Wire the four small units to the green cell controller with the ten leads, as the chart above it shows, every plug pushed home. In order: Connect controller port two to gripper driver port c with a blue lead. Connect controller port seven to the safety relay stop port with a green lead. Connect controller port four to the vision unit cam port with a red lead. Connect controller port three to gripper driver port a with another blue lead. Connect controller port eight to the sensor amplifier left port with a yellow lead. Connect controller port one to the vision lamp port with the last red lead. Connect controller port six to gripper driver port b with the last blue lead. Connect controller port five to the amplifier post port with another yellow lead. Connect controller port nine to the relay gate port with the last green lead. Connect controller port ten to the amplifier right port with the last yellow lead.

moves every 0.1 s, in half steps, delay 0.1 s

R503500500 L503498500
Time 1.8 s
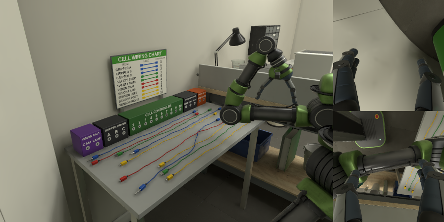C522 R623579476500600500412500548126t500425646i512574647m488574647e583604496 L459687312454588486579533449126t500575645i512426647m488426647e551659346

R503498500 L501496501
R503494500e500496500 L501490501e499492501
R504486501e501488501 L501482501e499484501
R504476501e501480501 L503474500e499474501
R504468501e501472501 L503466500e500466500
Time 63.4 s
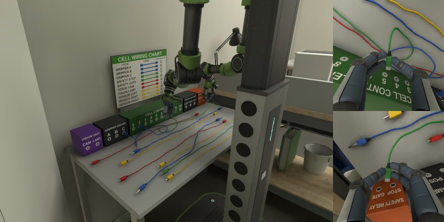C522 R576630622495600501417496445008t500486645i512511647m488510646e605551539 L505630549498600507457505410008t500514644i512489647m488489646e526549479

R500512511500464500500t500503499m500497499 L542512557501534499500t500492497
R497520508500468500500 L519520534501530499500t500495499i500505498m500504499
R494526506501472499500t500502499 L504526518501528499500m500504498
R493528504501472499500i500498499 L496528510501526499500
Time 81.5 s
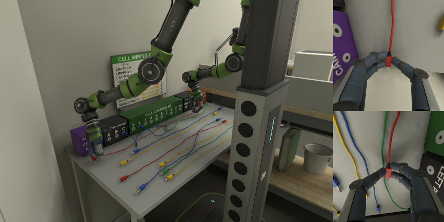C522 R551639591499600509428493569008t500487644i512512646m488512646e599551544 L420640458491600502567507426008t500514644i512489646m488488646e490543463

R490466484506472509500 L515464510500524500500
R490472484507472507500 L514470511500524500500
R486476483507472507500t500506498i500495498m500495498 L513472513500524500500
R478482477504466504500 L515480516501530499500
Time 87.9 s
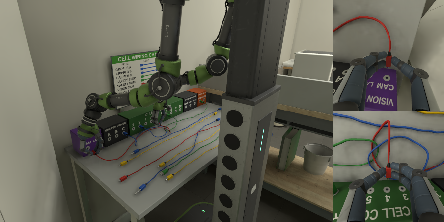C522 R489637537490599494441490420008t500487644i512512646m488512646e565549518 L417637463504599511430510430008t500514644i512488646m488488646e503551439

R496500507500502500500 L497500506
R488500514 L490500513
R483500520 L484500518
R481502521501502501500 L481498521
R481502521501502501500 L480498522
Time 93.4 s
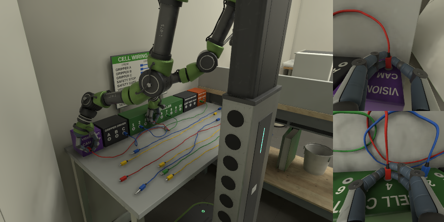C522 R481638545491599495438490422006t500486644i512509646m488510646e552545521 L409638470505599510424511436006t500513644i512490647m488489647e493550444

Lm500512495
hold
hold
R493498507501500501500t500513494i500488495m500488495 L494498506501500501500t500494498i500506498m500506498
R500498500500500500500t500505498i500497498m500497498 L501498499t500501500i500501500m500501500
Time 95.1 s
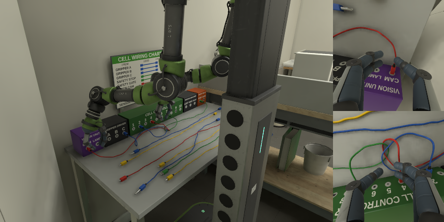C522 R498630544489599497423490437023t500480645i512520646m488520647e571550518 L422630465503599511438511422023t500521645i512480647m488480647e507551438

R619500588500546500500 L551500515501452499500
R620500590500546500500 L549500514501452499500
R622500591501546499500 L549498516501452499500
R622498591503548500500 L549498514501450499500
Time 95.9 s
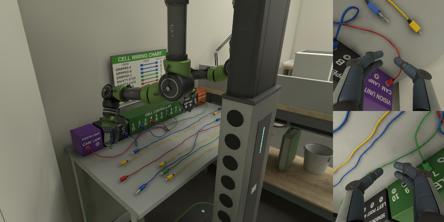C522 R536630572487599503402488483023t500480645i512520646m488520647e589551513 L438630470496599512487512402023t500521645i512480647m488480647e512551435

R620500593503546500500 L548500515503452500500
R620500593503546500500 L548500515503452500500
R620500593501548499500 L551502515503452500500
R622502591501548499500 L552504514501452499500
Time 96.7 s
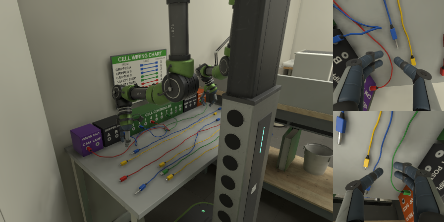C522 R574631601489599509407487534023t500480645i512520646m488520647e585551520 L453632475489599510539513409023t500521645i512480647m488480647e515551431

R620512581501550499500 L552512508501454499500
R612514575500548500500 L547514508503456500500
R587520558500540500500 L535520505503462500500
R556524538500532500500 L525524503501470499500
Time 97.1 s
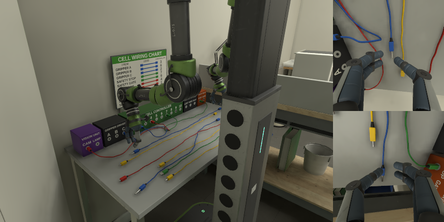C522 R592634614491599512419486558023t500480645i512520646m488520647e585550533 L461634477487599507561514422023t500521645i512480647m488480647e517551429

R528518517501520499500 L511520500501482499500
hold
R503502500 L500504497
hold
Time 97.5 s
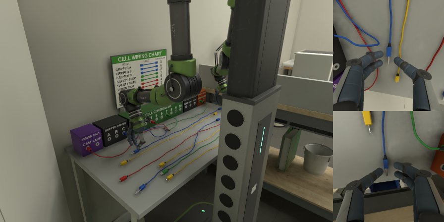C522 R598637618493599513426486566023t500480645i512520646m488520647e586548541 L463637477487599506569514429023t500521645i512480647m488480647e517551429

hold
R501498499
hold
hold
hold
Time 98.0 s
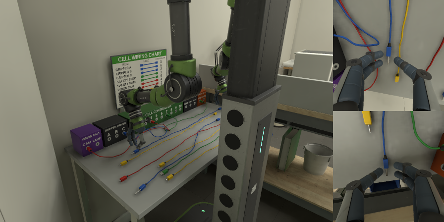C522 R598637618493599513426486566023t500480645i512520646m488520647e586548541 L463637477487599507569514429023t500521645i512480647m488480647e517551429

hold
R499496496 L499502496
hold
hold
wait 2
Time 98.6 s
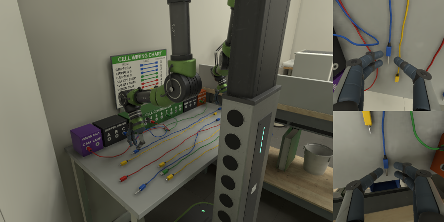C522 R598637617493599513426486566023t500480645i512520646m488520647e586548541 L463637477487599507569514429023t500521645i512480647m488480647e517551429

R499506496499500499500 L500504503499500499500t500499500i500502499m500502499
R496512493497500497500 L500510506497500497500t500496499i500505499m500505499
R494516491494500494500 L503516509494500494500t500499500i500502500m500502500
R494518491494498494500 L501518510494500494500t500497499i500503499m500503499
R497518491494498494500 L503520509494500494500t500501501i500498500m500499500
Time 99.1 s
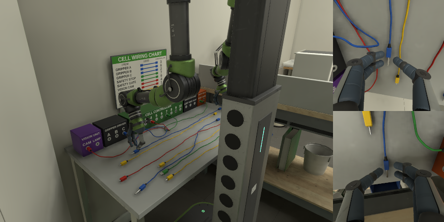C522 R597638617495599512426488567023t500480645i512520646m488520647e586548542 L463638477488599505569512428018t500518645i512483646m488483646e515551430

R497520491496500496500 L501522507496502496500
R499520493497500497500 L501522504497502497500i500498501
R499522493497500497500 L501522501
R499522496 L503524500499500499500
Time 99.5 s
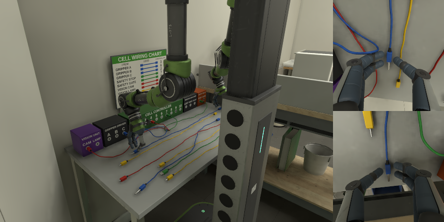C522 R597642616497600509426492567023t500480645i512520646m488520647e586547545 L464642479491600502569508428020t500519645i512482646m488483646e512551433

R500522497 L500522500
R500516497 L500516500
hold
Rt500499501
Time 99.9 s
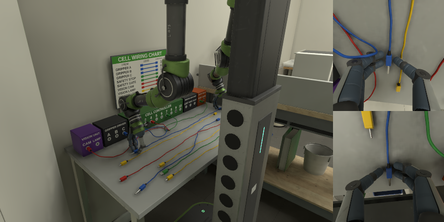C522 R597645615498600508426493566023t500480645i512520646m488520647e585546547 L464645479492600501569507428020t500519645i512482647m488483646e511551435

Rt500502501i500497500m500496500 Lt500497501i500505500m500503501
Rt500503501i500496500m500495500 Li500506500m500504501
Ri500496500m500495500 L497508500t500497501i500506500m500504500
Rt500504501i500496501m500495500 Lt500496501m500504500
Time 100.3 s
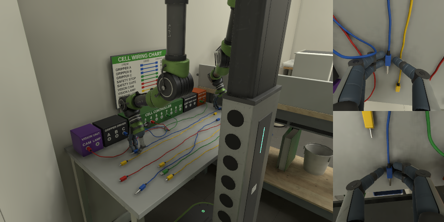C522 R597645615499600508426494566019t500481645i512518646m488517647e585546548 L464645479492600501569506428016t500517645i512485647m488484647e510551435

Rt500504500i500496500m500496500 Lt500499500i500502499m500502499
Rt500504500i500496500 Lt500494498i500505498m500506498
Rt500504499i500496499m500496499 Lt500489496i500509497m500509497
Rt500508497i500494497m500493497 Lt500488496i500510497m500510497
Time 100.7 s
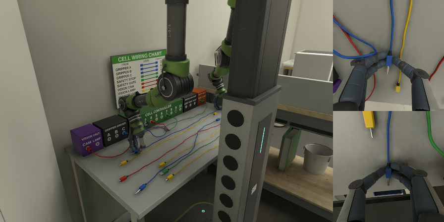C522 R597645615499600508426494566011t500485645i512513647m488513647e585546548 L464645479492600501569506428010t500516645i512488646m488488646e510551435

Rt500510496i500493497m500491497 Lt500488496m500509497
Rt500509497m500492497 Lt500489496i500509496
hold
Lt500490497i500508497m500507497
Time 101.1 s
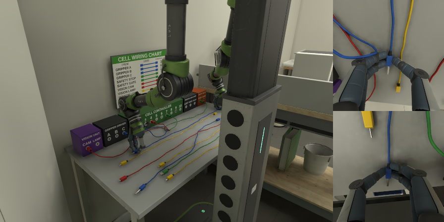C522 R597645615498600508425494566007t500487644i512511646m488511646e585546548 L464645479492600501569506428008t500514644i512489646m488489646e510551435

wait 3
R497498500 L500502500
R497492497 L501496501t500491497
R496486496 L501490501
R496480496 L501484501i500507497
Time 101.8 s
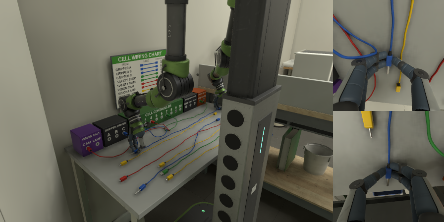C522 R597645615498600508426493566007t500487644i512511646m488511646e585546547 L464645479492600501569507428008t500514644i512489647m488489646e510551435

R499478496t500506497i500495498m500493497 L503480500
R499478493 L504480499
R499480493t500506498m500494498 L504480501
R499480496t500507498 L503480500
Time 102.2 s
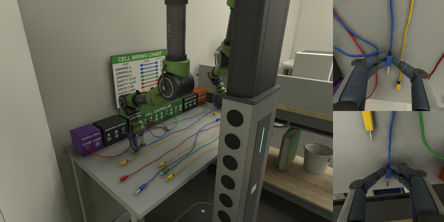C522 R596642615498600508425493566007t500487644i512511646m488511646e585547545 L464642480491600502569507428008t500514645i512489646m488489646e511551434

R497486497t500508497i500494498m500493497 L501486501
hold
Rt500504498i500497499m500495498
Rt500504499
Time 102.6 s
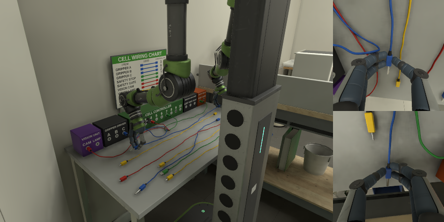C522 R596640615498600508425493566007t500487644i512511646m488511646e585547543 L464640480491600502569507428008t500514644i512489646m488489646e512551433

hold
hold
R484486501500490500500 L497490511500508500500
R465474504501480501500 L494478525501516501500
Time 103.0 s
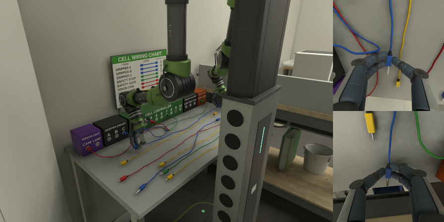C522 R596640615498600508425493566008t500487645i512511646m488511646e585547543 L465640480491600502569507428008t500514644i512489646m488489646e512551433

R435462493501466501500 L488468539504526504500
R413462476501458501500i500498499m500496498 L482464542508532506500
R396470447500456500500t500504498 L478470532507538504500
R390482423500456500500 L474478517503540503500
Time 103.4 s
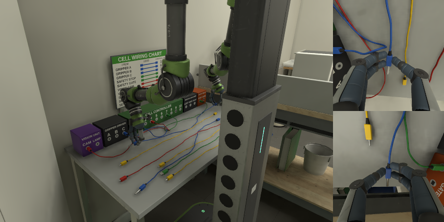C522 R588635614497600508417493555008t500487645i512512646m488511646e583548539 L463636485490599504560509421008t500514645i512489646m488489646e511551434

R387490406501458501500t500505498i500496499m500495498 L473486504499540499500
R387494401500458503500t500507497i500494498m500493498 L473492495494540497500
R387494401500460503500t500508497i500493498m500492498 L473494492494540497500
R387494401500460503500m500492497 L473494492496540499500
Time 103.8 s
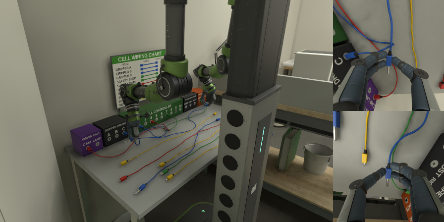C522 R570633602495600508406493534007t500487644i512512646m488511646e583551525 L459633488491599507541510410008t500514644i512489646m488489646e509551436

R387496401500460503500t500508497i500494498 L473494492499540499500
R387496401500458503500i500495498m500493497 L472494491500540500500
R389496399497458503500t500507497 L473494490500540500500
R387494401497458503500t500507498 L473494490500540500500
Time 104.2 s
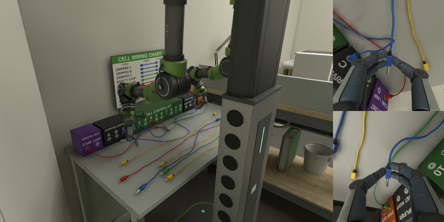C522 R551632586493600506401493512007t500487644i512511646m488511646e585551517 L454632487494600507521508402008t500514644i512489646m488489646e508551437

R387496401499460504500m500494498 L475494491500540500500
R386496402500460503500 L475494491501540501500
R386496402500460503500 L475494491501540501500
R386494402499458501500t500506498i500496499 L475494491501542501500
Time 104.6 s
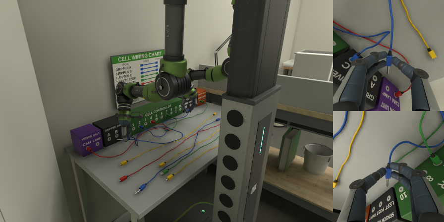C522 R534631571491600504401492490007t500487645i512511646m488511646e587551515 L450632485496600509499509400008t500514644i512489646m488489646e509551437

R386494402497458503500t500505498i500497499m500495498 L473494492501542501500
R386494399497460503500 L472494491501542501500
R384496400499460504500t500504498 L472494491500540500500
R384496400499460504500 L473494492500540500500
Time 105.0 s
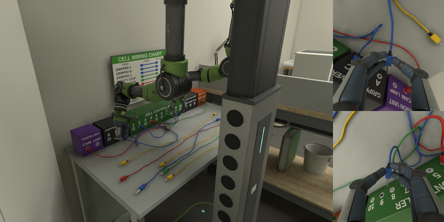C522 R515631555490600502406492468007t500487645i512512646m488511647e582551518 L446631484498599510476509403008t500514644i512489646m488489646e509551436

R384494400499458501500 L473496492500540500500
R386494402499458501500 L476496493501538501500
R393496406499460501500t500506498i500496498m500494498 L479500495501534501500
R404500418499462501500 L483506497501530501500
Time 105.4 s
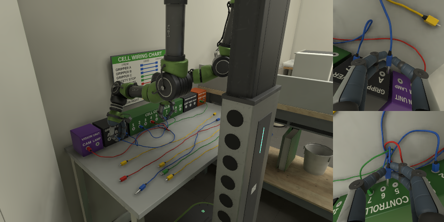C522 R497630540490599500416491447007t500487644i512512646m488511646e570550518 L441630483501599510455510411008t500514644i512489646m488489646e510551436

R427506439499464501500 L487512501501526501500
R450514462499468501500i500496498 L491518503501524501500
R473522484499470501500t500506498m500493497 L493522507501522501500
R486528497500472503500t500504499i500498499m500495498 L494524508501522501500
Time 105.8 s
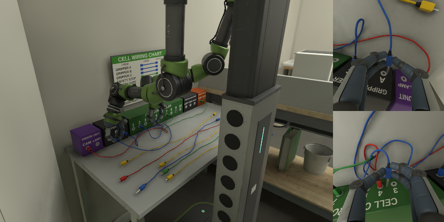C522 R483631529490599498428491431007t500487644i512511646m488511647e559547516 L439632483502599511442510419008t500514644i512489646m488489646e510551436

R494528503500474503500 L494524508500520500500
R497526506500478503500 L496522507500518500500
R499518504499484501500
R500508503
